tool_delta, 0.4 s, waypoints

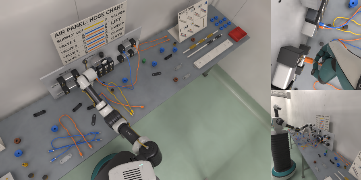R -260 1221 619, -76 65 -8, 56 70 44, 0, tips 17 37 106, 19 53 108, 6 45 63, -10 43 56, -22 42 51. Base. Camera 2301, 10 90 43, 99 -11 0

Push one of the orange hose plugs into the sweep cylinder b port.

R507495500500500500501t502514492i503486491m500499500r500500500l501500501 B500501500
